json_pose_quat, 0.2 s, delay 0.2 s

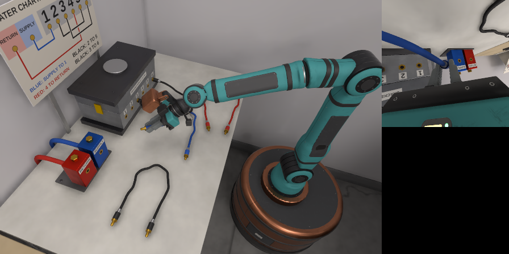R 793 -38 103, 79 13 -59, -15 99 1, 18. Camera 741 577 821, -12 -64 -76, -99 11 6
{"arm": {"position": [0.793, -0.038, 0.103], "rotation": [0.449, -0.066, 0.890, 0.039], "gripper": 0.018}}

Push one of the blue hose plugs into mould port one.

{"arm": {"position": [0.803, -0.071, 0.099], "rotation": [0.459, 0.060, 0.886, -0.030], "gripper": 0.000}}
